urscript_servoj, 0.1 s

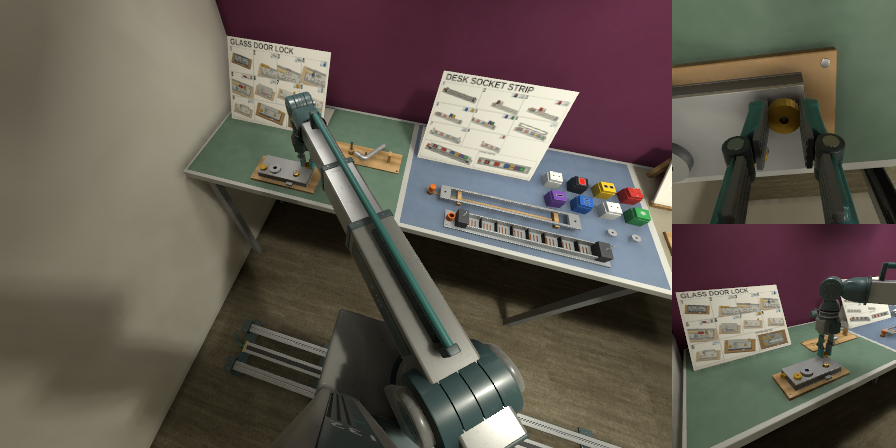R joints -40 91 144 144 0 -91 44, 624 478 942, 0 0 -100, -7 -100 0, 22. Torso joints 669. Camera 19 189 1642, 48 14 -86, 29 -96 0
servoj([-0.6955, 1.5854, 0.144, 0.144, -0.0039, -1.5863, 0.7697])
rq_move(196)
set_torso([0.669])

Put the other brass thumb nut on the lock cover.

servoj([-0.6956, 1.5841, 0.144, 0.144, -0.0028, -1.5871, 1.3631])
rq_move(255)
